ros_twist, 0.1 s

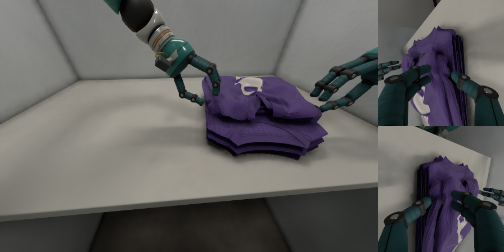R 527 -264 105, -21 68 -70, -21 67 71, 35, tips 0 -27 146, 12 26 147, -12 26 147. L 510 23 105, -11 -70 -70, 12 69 -71, 36, tips 0 27 146, 12 -26 147, -12 -26 147. Base. Head 10 38. Camera 193 15 246, 78 14 -62, 17 -99 0

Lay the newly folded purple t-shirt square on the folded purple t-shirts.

right_twist: {linear: {x: 0.002, y: -0.024, z: 0.026}, angular: {x: 0.00, y: 0.00, z: 0.00}}
right_gripper: {position: 0.037}
right_thumb: {thumb_x: 0.000, thumb_y: 0.000, thumb_z: 0.000}
right_index: {index_x: 0.000, index_y: 0.000, index_z: 0.000}
right_middle: {middle_x: 0.000, middle_y: 0.000, middle_z: 0.000}
left_twist: {linear: {x: 0.001, y: 0.025, z: 0.026}, angular: {x: 0.00, y: 0.00, z: 0.00}}
left_gripper: {position: 0.036}
left_thumb: {thumb_x: 0.000, thumb_y: 0.000, thumb_z: 0.000}
left_index: {index_x: 0.000, index_y: 0.000, index_z: 0.000}
left_middle: {middle_x: 0.000, middle_y: 0.000, middle_z: 0.000}
cmd_vel: {linear: {x: 0.000, y: 0.000}, angular: {z: 0.00}}
head: {pan: 0.00, tilt: 0.00}
